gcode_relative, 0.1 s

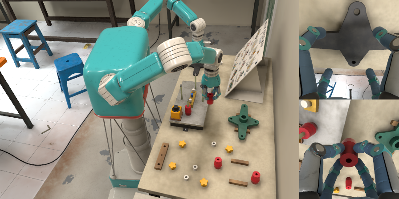R 433 -110 162, -1 0 -100, 76 -65 0, 25, tips 0 -19 123, 18 0 123, 0 20 123, -20 0 123. L 384 381 56, -2 0 -100, 60 -80 -1, 95, tips 0 54 123, 54 0 123, 0 -54 123, -54 0 123. Base. Camera 361 -1049 983, -17 74 -66, 99 11 -13

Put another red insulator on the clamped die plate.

T1 G91 G1 X-6.7 Y19.0 Z10.8 A-0.2 B-0.2 C-7.2 S10.1
T2 G91 G1 X0.0 Y0.0 Z0.0 A0.0 B0.0 C0.0 S95.2
